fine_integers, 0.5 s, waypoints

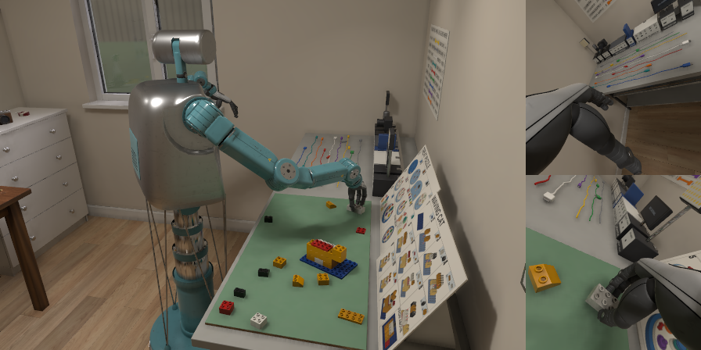R 621 -282 35, 0 0 -100, 92 38 0, 29, tips 15 23 124, 24 67 125, 7 67 125. L 350 446 276, 0 0 -100, -100 0 0, 96, tips 15 12 123, 21 -106 124, 4 -106 125. Base. Camera -303 -1430 781, 38 84 -39, 90 -42 -3
62147,-28169,3483,-17481,-26085,0,2918,1499,2261,12428,2361,6679,12527,673,6679,12522,34974,44608,27630,22196,-22213,6,9600,1513,1197,12310,2121,-10564,12425,411,-10618,12530,0,0,0

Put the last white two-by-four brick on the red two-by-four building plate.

58788,-28327,8191,-17355,-26178,-22,1086,1804,5137,11593,2245,5427,12186,624,5620,12058,34961,44606,27637,22196,-22213,6,9600,1512,1197,12310,2121,-10564,12425,411,-10618,12530,-30,-36,-1
